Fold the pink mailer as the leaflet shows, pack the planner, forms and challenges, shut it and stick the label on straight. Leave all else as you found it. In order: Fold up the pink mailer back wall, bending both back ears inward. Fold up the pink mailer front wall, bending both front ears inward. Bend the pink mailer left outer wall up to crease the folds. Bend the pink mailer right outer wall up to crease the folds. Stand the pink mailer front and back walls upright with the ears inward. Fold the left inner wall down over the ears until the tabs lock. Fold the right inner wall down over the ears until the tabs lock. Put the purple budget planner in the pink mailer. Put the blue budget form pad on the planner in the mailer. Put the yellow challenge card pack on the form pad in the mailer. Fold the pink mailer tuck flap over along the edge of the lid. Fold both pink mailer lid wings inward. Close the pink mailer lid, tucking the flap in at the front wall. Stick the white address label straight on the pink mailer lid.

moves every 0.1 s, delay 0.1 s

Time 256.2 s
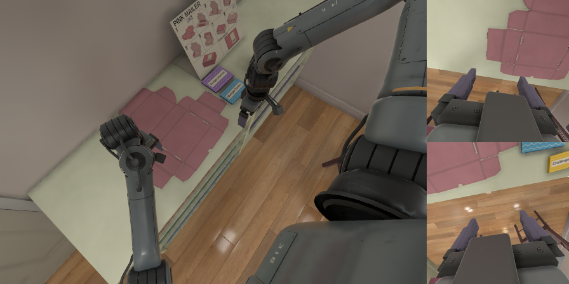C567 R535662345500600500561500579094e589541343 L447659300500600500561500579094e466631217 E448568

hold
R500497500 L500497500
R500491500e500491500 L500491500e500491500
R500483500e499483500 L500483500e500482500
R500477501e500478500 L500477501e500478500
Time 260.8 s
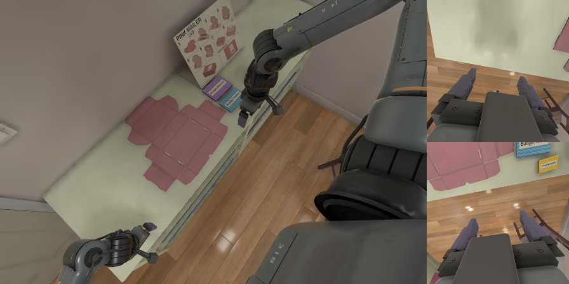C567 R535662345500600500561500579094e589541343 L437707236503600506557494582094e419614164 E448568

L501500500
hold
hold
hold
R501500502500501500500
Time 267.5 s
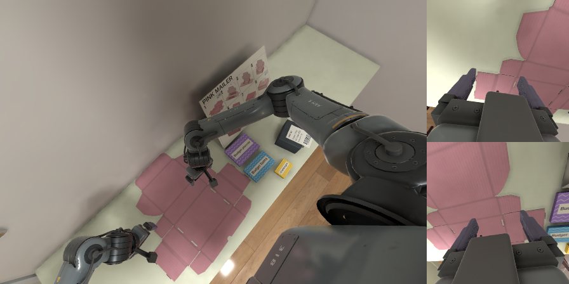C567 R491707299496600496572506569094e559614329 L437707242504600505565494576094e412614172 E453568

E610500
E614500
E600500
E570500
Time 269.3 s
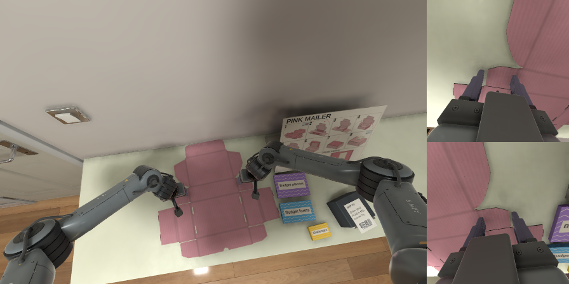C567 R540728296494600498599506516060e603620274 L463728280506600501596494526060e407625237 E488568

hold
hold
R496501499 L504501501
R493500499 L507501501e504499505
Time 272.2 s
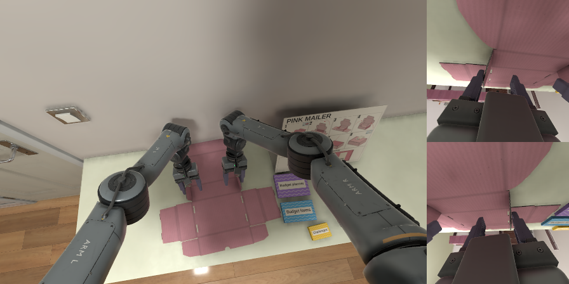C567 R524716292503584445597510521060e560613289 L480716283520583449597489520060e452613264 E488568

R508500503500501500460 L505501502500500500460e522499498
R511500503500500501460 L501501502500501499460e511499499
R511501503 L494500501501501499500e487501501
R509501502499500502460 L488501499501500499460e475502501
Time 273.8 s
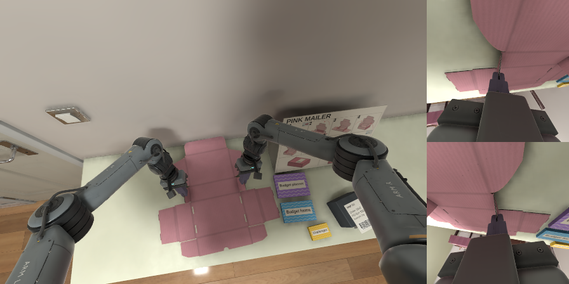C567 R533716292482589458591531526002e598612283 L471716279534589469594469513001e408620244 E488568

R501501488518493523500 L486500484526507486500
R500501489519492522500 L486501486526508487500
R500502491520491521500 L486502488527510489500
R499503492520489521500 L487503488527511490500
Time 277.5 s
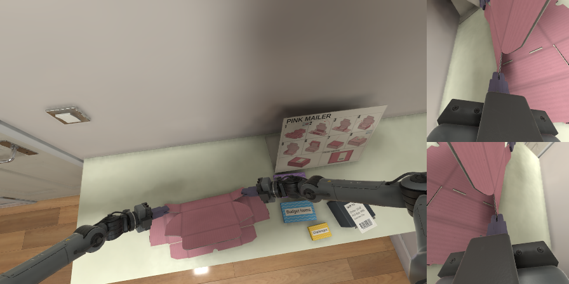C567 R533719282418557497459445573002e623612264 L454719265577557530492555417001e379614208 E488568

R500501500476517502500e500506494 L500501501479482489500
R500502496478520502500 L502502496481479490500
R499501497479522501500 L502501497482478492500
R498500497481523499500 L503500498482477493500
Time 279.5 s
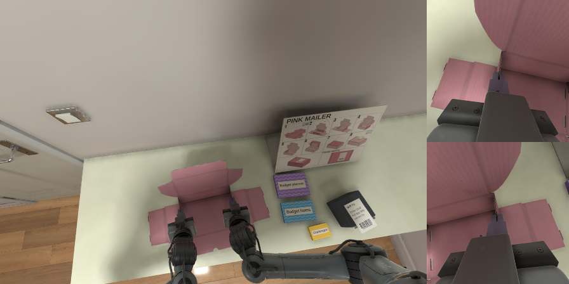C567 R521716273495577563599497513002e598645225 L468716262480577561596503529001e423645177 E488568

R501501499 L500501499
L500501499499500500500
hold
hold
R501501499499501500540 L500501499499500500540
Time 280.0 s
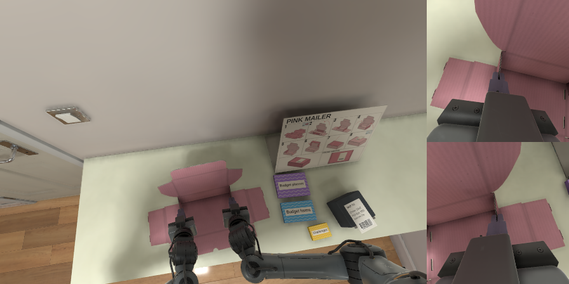C567 R521716273494577563599497513002e598644225 L468716262480577561596502529001e423645177 E488568

R501501499499501500540 L500501499499500500540
R501501499499500500540 L500501499499500500540
R501501500500500500540 L500501500499500500540
R500500500500500500538 L500501500499500500540
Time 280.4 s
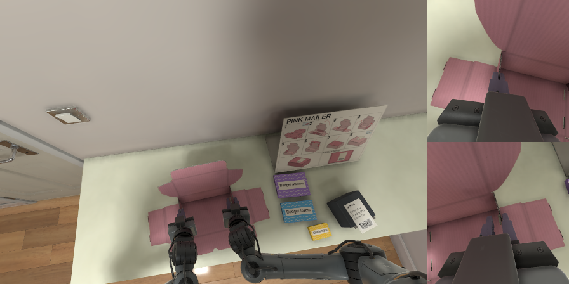C567 R521716273495577563599497513036e598644225 L468716262480577560596502529010e423645177 E488568

L500500500499500500540
L500500500500500500536
hold
hold
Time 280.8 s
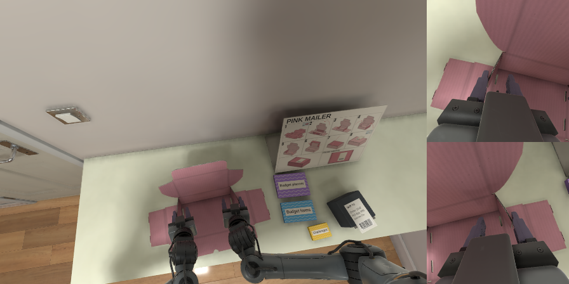C567 R521716273494578563599497513060e598644225 L468716262480577560596503529041e423645177 E488568

hold
hold
hold
R502498499 L499498498
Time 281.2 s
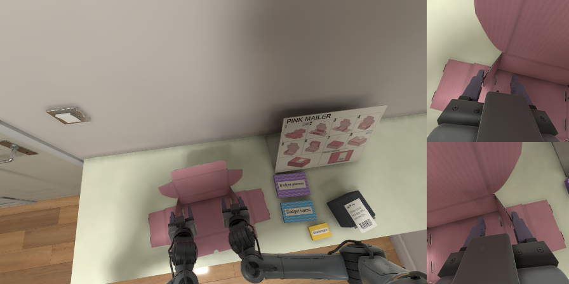C567 R521716273494578563599497513060e598644225 L468716262480577560596503529060e423645177 E488568

R513486492 L492486488e488495494
R523475485499498499500e525490485 L486474477499502501500e477489487
R520477482497486494500e533485490 L489477476495514504500e467484490
R512484484495473489500 L496485480490527508500e460481498
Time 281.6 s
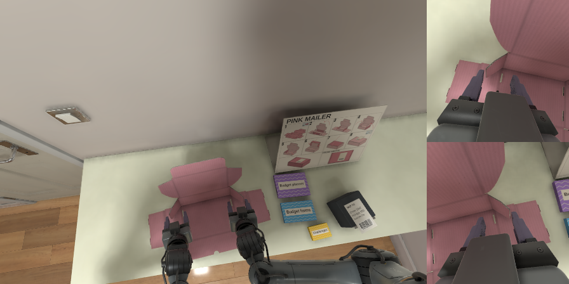C567 R528708267492579560597494522060e607640222 L464708254483579559598506520060e413640174 E488568

R508491488493463485500 L497490486488537511500
R508495488492458483500 L498495486486542512500
R507498487492461484500 L498498485486539512500
R507499489493465486500 L498499487488535510500
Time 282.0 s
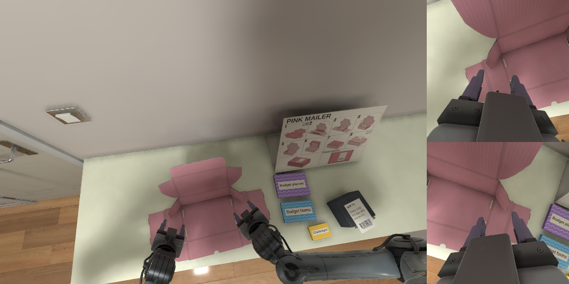C567 R531705262481588543566479572060e623629232 L463705247500588547589521460060e395629177 E488568

R508500489493467487500 L498500488489532509500
R507500489494469488500e514487496 L497500488489530508500e487487498
R507500490494471488500e505500479 L499500488489529508500e502498485
R506501488493470488500e495511467 L498501486489531509500e519510474
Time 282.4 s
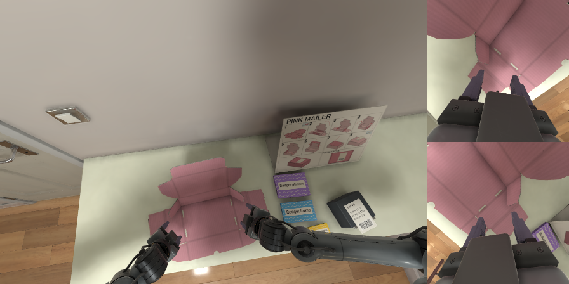C567 R534705258483595526520478595060e629623231 L462705242506595530557522421060e389624176 E488568

R508502488494465487500e484520456 L498502486490535509500e536520466
R510503486495460487500e473526450 L497503484490539510500e549525465
R509504484497456490500e482516475 L498504481493544508500e531517484
R507505485499453494500e499501509 L501505483496548505500e499503508
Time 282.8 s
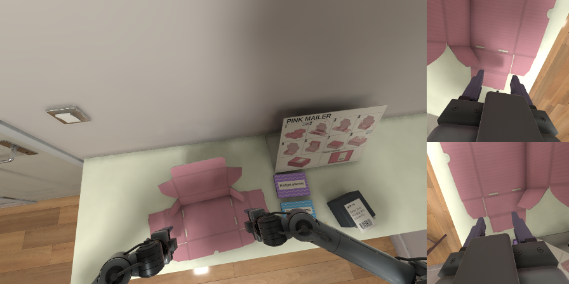C567 R538705251489599511459486590060e621631215 L462705235505599514500514401060e403631165 E488568

R504506487501451496500e507494526 L502506487499549504500e482495521
R503508484500451496500e506494528 L504508484499549503500e481494523
R503509482500451496500e503495525 L504509481498549503500
R503509483500451497500e501496522 L503509483498549503500
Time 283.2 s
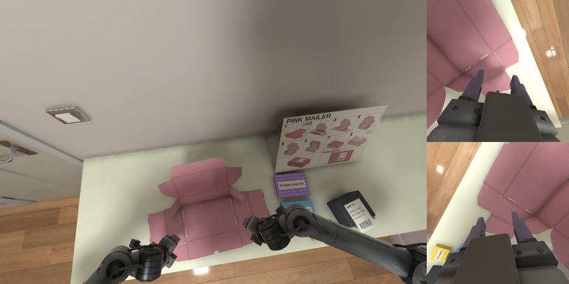C567 R540709245490599504408490537060e624629227 L463709228508599507431510428060e396629174 E488568

R504509483500451497500 L503509484499549503500
R504508484500454497500 L504508484499546503500
R502505490500470498500 L502505489499530502500
R501502497
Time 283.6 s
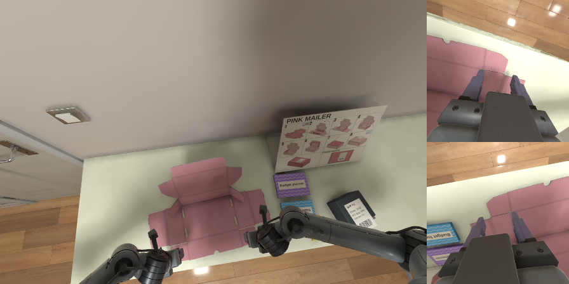C567 R541712239494600499403494478060e624628233 L464712222506600501402506481060e393629181 E488568

hold
hold
R500517498499500500500 L502517498
R501532497 L503533496
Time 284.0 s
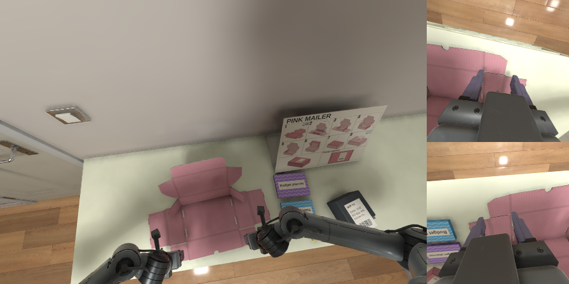C567 R541715238494600498404494474060e623628234 L465715222506600501401506484060e393629182 E488568

R502533497500499500500 L502534495
R502528499 L502528498
R501521500 L501521500
R500514500 L501514500
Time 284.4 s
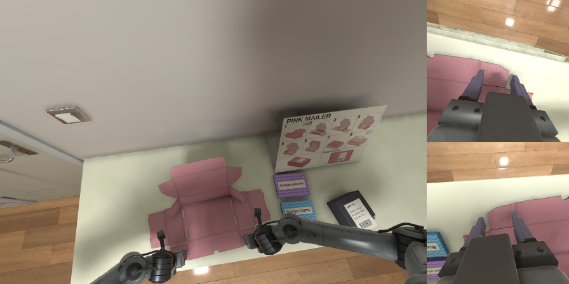C567 R542728238494600498404494473060e622629235 L465728220506600501401506484060e394630184 E488568

R500507499 L501507500
R500502500 L500502500
hold
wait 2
R496500499 L504500501
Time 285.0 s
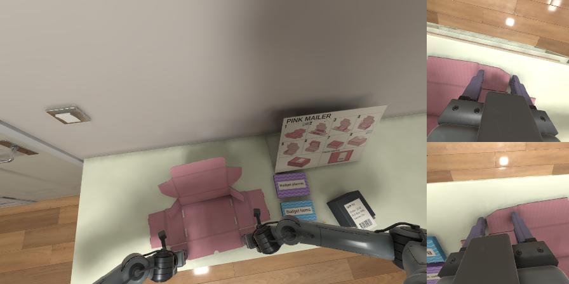C567 R542730237494600498404494473060e621629235 L466730220506600501401506484060e394630184 E488568

R493501498 L507500501
R494500499 L506500501
hold
R496498499 L504498501
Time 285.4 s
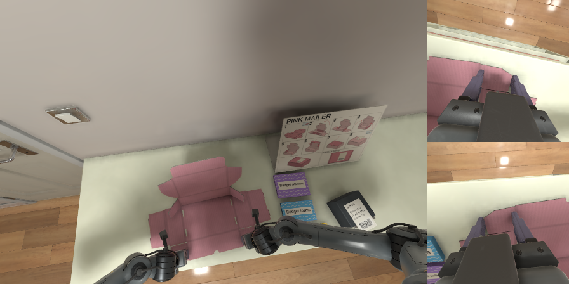C567 R541730237495600498404495473060e620631235 L467730221505600501401505484061e395631185 E488568

R496496499501500502500 L504496501501500499500
R495496499506500503500 L505496501506500500500
R495496498511499504500 L506496501511500501500
R494495497513499505500 L506495500514500501500
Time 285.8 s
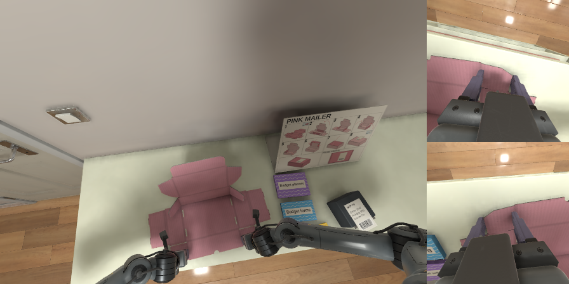C567 R541729237494600505404496473061e622628237 L467729221503600506401504484061e393629186 E488568

R493492498513500505500 L507492501515501501500
R492489499513499505500 L507489501514501501500
R490486498512499505500 L509487502513501501500
R488485498511499504500e480511513 L512485502511501500500
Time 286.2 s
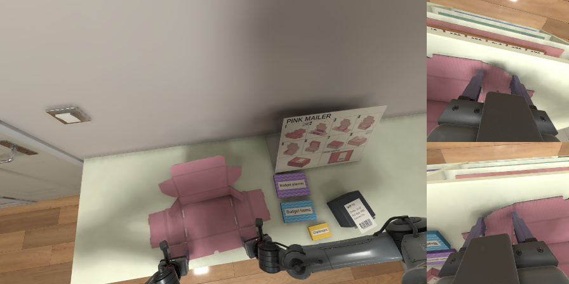C567 R540726237491597522404497473060e621628241 L467726221499597524401503484061e392629192 E488568

R486486497509499504500 L514485502509501500500
R485488497507499504500 L514488503508501500500
R488492497507501510500 L513492502511499494500
R492495498508504519500 L509495502516496486500e497500482
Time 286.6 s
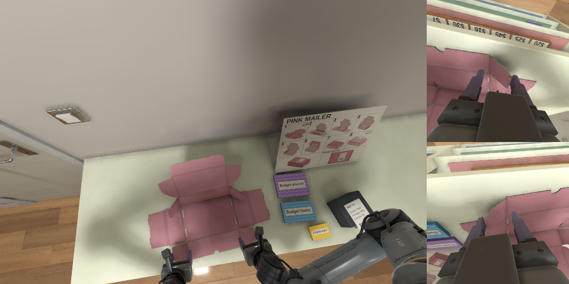C567 R536719237486592537404496473060e612634244 L471719222497592539401503484061e400635199 E488568

R494497498509506524500e514497483 L507497501518494482500e492496471
R495496498509507524500e515497476 L506497500518494482500e494496471
R496495499509507524500e512498475 L504496501518494482500e498496471
R497494501509507524500e509499474 L502494501518493482500e502497469
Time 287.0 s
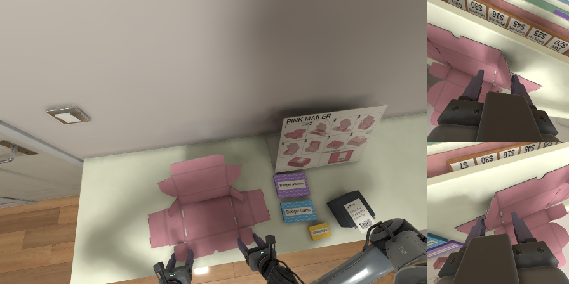C567 R534717236465579550406472479060e616633237 L473717223510579560406528479060e398634189 E488568

R498494501509507524500e506501470 L500494500518493483500e507499469
R500494500509507522500e502503468 L500494500518493483500e512502470
R501496499507504515500e499503478 L501495500512495489500e510502480
R500498500 L501498500505498496500
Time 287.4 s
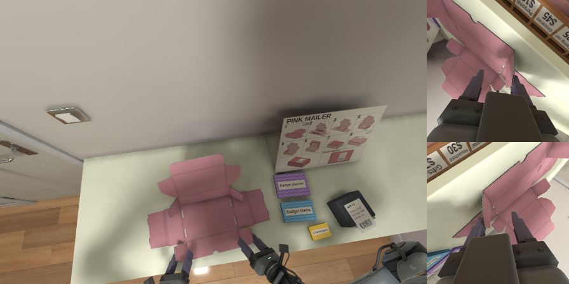C567 R534715237447553565421442483060e619633223 L473715223521554582421558482060e401634174 E488568

hold
L500500501
hold
hold
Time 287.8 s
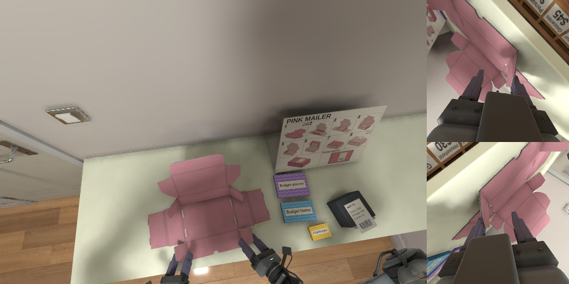C567 R534714237445551566422440482060e618633223 L473714223521551583422560482060e402634174 E488568

hold
R499500499
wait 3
R499501499500500500460 L499500499500500500460
R500501499500500500460 L497501498500500500460
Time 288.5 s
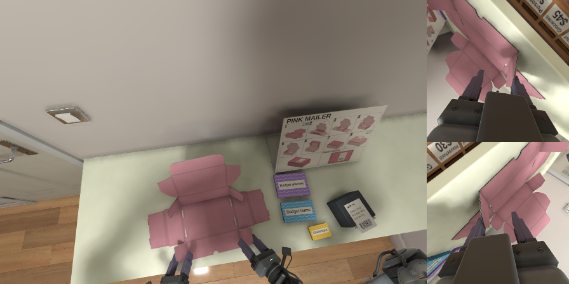C567 R533714236445551566422440482060e618634222 L473714223521551583422560482060e402634174 E488568

R503503500499500501460 L494503497500500499460
R507506502499500501460 L492506498500500498460
R508506502500500502460 L492507498500500498460
R508506502500500502472 L492506498500500499470
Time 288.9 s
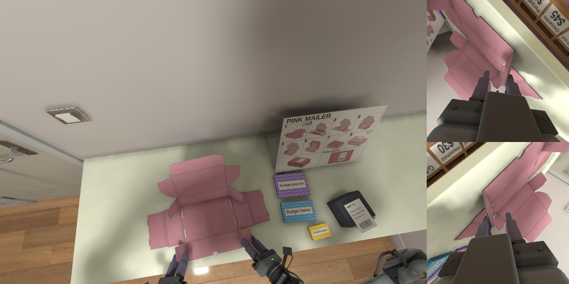C567 R535716237445551566423439483021e619633222 L471716222522551583423561482023e401633174 E488568

R508507501 L492506498500500499500
R505506501499500502500 L495506499501501498500
R502504500 L498504500
R501501501498500501500 L499501500498500498500
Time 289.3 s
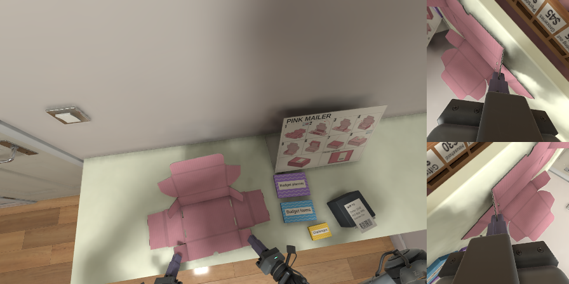C567 R539719237444550566424438483002e619633222 L467719221522550583424562483001e400633173 E488568

R501500506487500503500 L496499504490500491500
R502499511476501506500 L494498509481499484500
R502499513471502506500 L493497512476498482500
R502499511470503506500 L494498510475497482500
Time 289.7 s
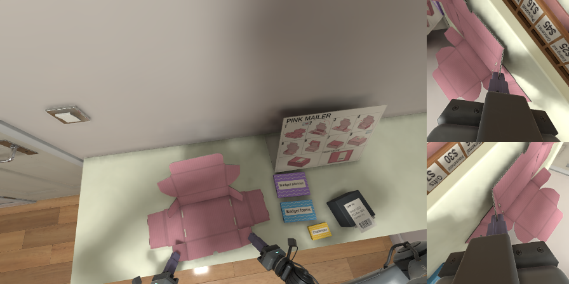C567 R539718241441560554429430501002e628624232 L465719224530561573436570469001e388624179 E488568

R502500509470505506500 L494499508475495482500
R502501509469506505500 L494500508475494482500
R501501509470507505500 L494501508475493483500
R501502508470508504500e506481523 L495502508475492484500e485481519
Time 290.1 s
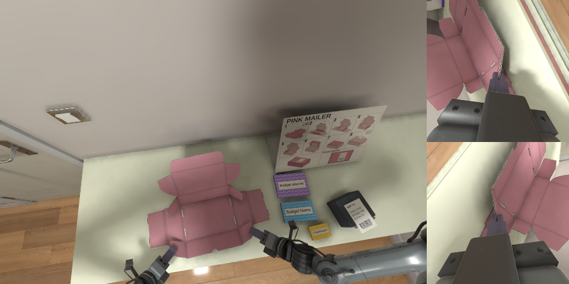C567 R540718245439573529438432539002e634613242 L462718228544574551459567438001e378613186 E488568

R501502507470509503500 L496502507474491484500
R501502507470510502500 L496502507474490485500
R501503505471511501500 L497502505474489487500
R501503504471512500500 L497503505474488488500
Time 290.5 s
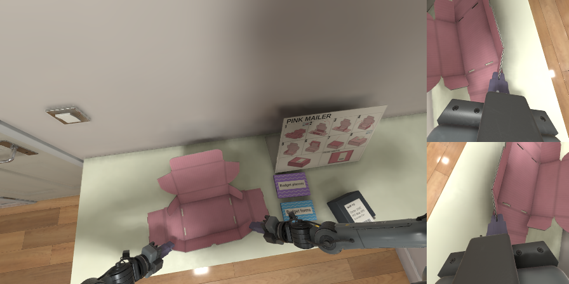C567 R541719249438578505450455574002e635608249 L460719231555578530484545412001e374608192 E488568

R501503503471512499500 L498503504473487489500
R501502503472513498500 L499502503473487491500
R500502502472514497500 L499502502473487492500
R499502501472514495500 L499502502473486494500
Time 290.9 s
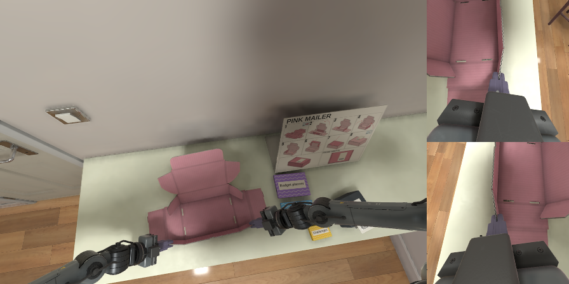C567 R541720250439578486464488592002e633608253 L460720233562578512504512401001e375609197 E488568

R499501501473513494500 L499501502472486495500
R499500502473513492500e486506515 L500500502472486496500
R499500503473513491500 L501500502472487498500
R498501503473512490500 L501500503471488499500e511509523
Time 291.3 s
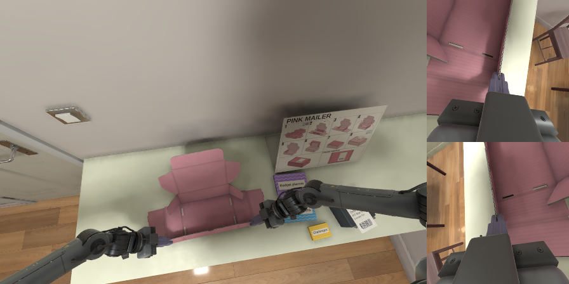C567 R541720251443574464487535593002e626612260 L459720233567574491527465410001e378613205 E488568

R498501504473510489500 L500501505471490499500
R497501506473509488500 L500501506470492499500
R497502505473508487500 L500502506470493500500
R497502505475507488500 L500502505472493501500
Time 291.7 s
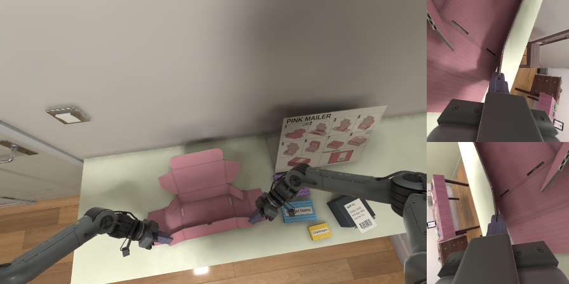C567 R540721253449565443510570571002e614618267 L459721236570565469538430439001e386618218 E488568

R498501503484504492500 L501501503482496500500
hold
L501502498
hold
